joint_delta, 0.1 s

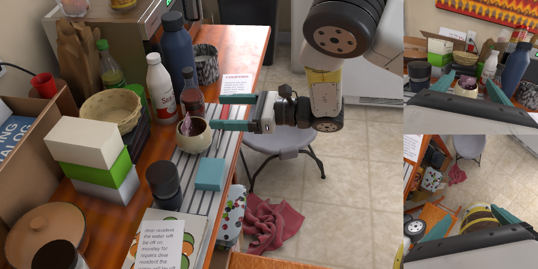R joints -27 22 -1 106 -10 57 32, 512 33 257, 0 0 -100, 0 -100 0, 110. L joints 39 54 20 123 16 -91 -23, 642 466 141, 71 70 -10, 70 -72 0, 86. Camera -29 825 776, 67 -30 -68, -50 -86 -11

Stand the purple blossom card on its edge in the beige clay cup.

R500500500500500500500500 L498498501508504491502500
